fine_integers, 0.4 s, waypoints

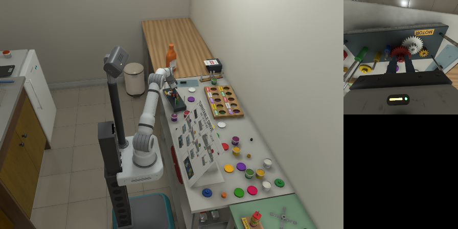R 391 629 84, 25 5 -97, -18 98 1, 21. Base. Camera -1 -1125 1462, 15 72 -67, 98 -20 1
39056,62916,8407,-2587,28681,455,2078,0,0,0

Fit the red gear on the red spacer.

39065,62924,8373,-2725,28676,476,3578,1,0,0
